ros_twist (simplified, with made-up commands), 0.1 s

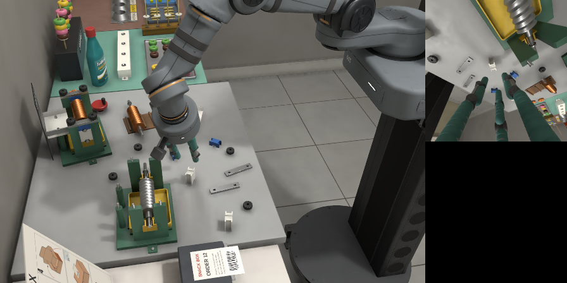R 582 43 108, -15 -38 -91, 98 7 -20, 40. Base. Camera 649 866 821, -12 -76 -64, -99 16 0

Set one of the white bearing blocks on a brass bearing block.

twist: {linear: {x: -0.019, y: -0.013, z: -0.051}, angular: {x: -0.12, y: 0.10, z: 0.08}}
gripper: {position: 0.040}
cmd_vel: {linear: {x: 0.000, y: 0.000}, angular: {z: 0.00}}
